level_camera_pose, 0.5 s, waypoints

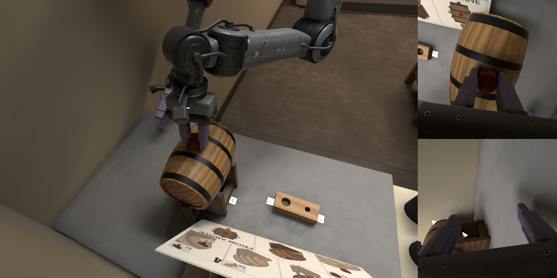R -239 581 595, -31 28 -91, -20 92 35, 94. L -67 391 325, -6 98 -18, -95 0 30, 32. Base. Camera 1455, -7 76 64, 100 9 0
R440645399469528409480592535094 L483598331494598482405500530032 B500500500

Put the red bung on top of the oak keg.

L483598331495598481404500530048
